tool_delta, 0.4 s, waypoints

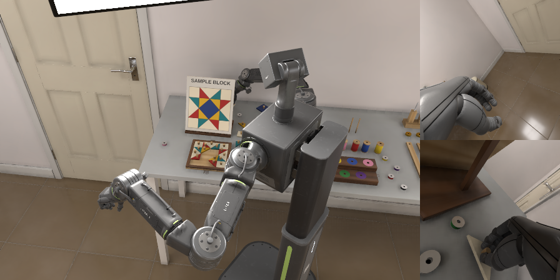R 102 1166 1668, 0 100 0, -100 0 -2, 4, tips 13 30 105, 20 47 106, 5 48 105, -8 34 52, -18 33 46. L -324 952 776, 0 100 0, 89 1 -45, 17, tips 13 -25 104, 20 -54 105, 5 -54 105, -8 -33 56, -18 -33 50. Base. Camera 1200, -1 65 76, 100 1 0

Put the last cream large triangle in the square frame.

R544474450500500508496t500507497i499496499m500496498r500500498l500501498 L500500500t500501500i500499500m500500500r500500500l500500500 B500500500
